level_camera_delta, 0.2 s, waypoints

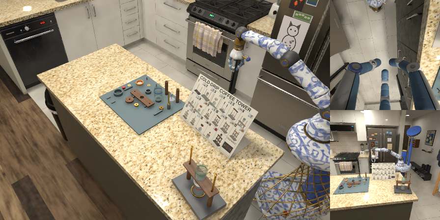R 452 980 1450, -1 100 -2, -100 -1 -9, 22, tips 0 -19 147, 17 9 146, -17 9 146. Base. Camera 1163, 0 68 73, 100 0 0

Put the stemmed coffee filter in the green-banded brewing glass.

R499501500500500500500t500500500i500500500m500500500 B523444565
